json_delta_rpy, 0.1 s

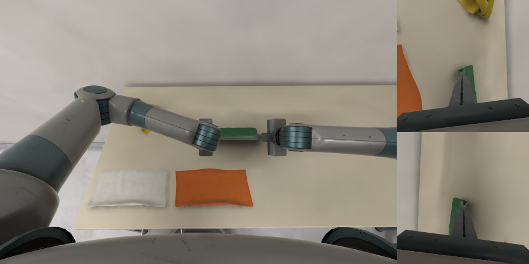R 523 -279 880, 55 0 -84, -84 -1 -55, 2. L 522 -26 881, 54 0 -84, 84 1 54, 2. Base. Head 0 55. Camera 128 -2 1489, 57 0 -82, 0 -100 0

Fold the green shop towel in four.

{"right": {"position": {"x": -11.3, "y": 0.1, "z": -7.4}, "rotation": {"roll": -0.1, "pitch": -1.7, "yaw": 0.1}, "grip": 0.00}, "left": {"position": {"x": -11.6, "y": 0.0, "z": -7.8}, "rotation": {"roll": 0.0, "pitch": -1.7, "yaw": 0.1}, "grip": 0.01}}
